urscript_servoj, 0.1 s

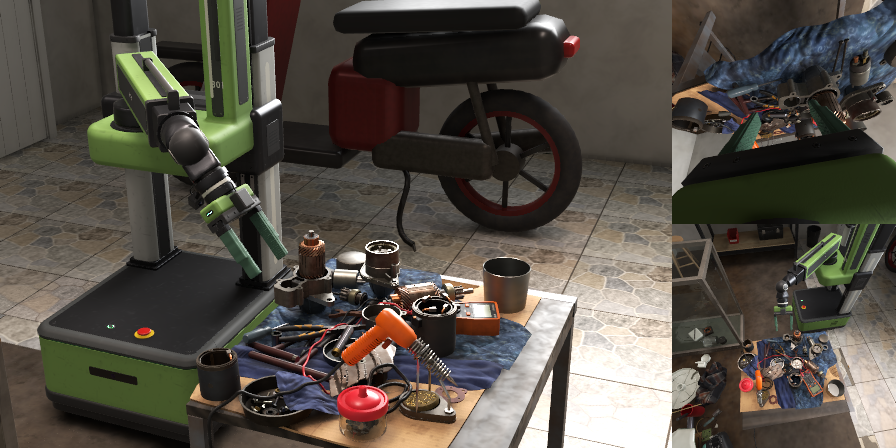R joints -43 50 28 -62 -49, 484 546 669, 6 62 -78, -100 9 0, 84. Torso joints 369. Camera 1964 1340 1435, -85 -37 -38, -40 92 -2
servoj([-0.7450, 0.050, 0.4913, -1.0845, -0.8588])
rq_move(61)
set_torso([0.369])

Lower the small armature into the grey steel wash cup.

servoj([-0.7592, 0.017, 0.5294, -1.1453, -0.9588])
